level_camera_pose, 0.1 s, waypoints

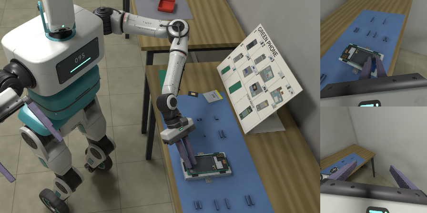R -242 677 402, 70 48 -53, -67 19 -72, 128. L 211 1051 629, 43 75 -51, -77 0 -64, 17. Base. Camera 1102, 7 75 65, 100 -9 0
R440669351570548447433519428128 L553763407543575449423500436017 B500500500

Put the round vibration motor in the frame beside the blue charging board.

L552763410541576450424500436017 B499500500
